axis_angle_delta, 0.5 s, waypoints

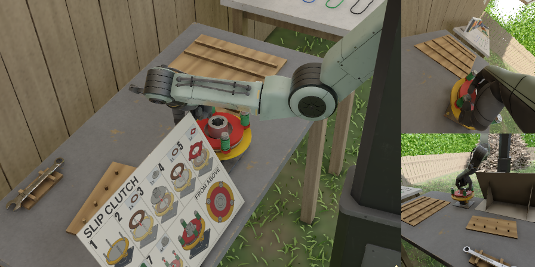R 117 564 143, 0 0 -100, 98 -22 0, 13, tips 23 33 128, 24 77 131, 8 53 79, -13 50 69. Base. Camera -866 82 1149, 66 31 -69, 37 -93 -6

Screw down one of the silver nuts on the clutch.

position: 0.2 0.2 0.0; rotation: 0.00 0.00 1.00 34.6; gripper: 1.2; thumb: -0.1 0.1 0.0; index: -0.1 0.1 0.0; middle: 0.0 0.0 0.9; ring: 0.0 -0.2 1.0
base: 0.0 0.0 0.0
